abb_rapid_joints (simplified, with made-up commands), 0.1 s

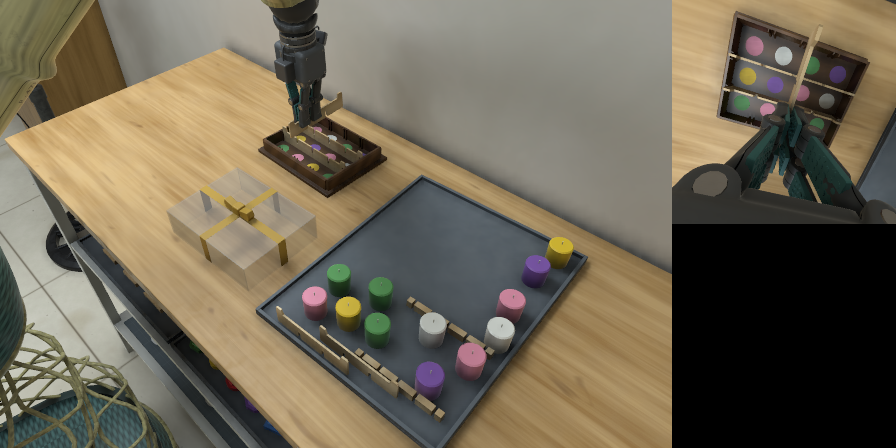R joints 135 9 34 96 -40 -51 38, 767 -10 118, 5 1 -100, 16 -99 0, 2. Torso joints 539. Base. Camera 308 -778 675, 40 60 -69, 81 -58 -3
MoveAbsJ [135.2,8.9,34.1,96.5,-39.5,-51.0,37.6], v10, fine, tool0;
g_MoveTo 2.1;
Set_torso [539.5];
Set_base [0.0,0.0,0.0];

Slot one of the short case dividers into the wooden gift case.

MoveAbsJ [133.6,6.0,35.4,95.3,-39.8,-49.8,40.6], v300, fine, tool0;
g_MoveTo 0.0;
Set_base [0.2,0.0,0.0];
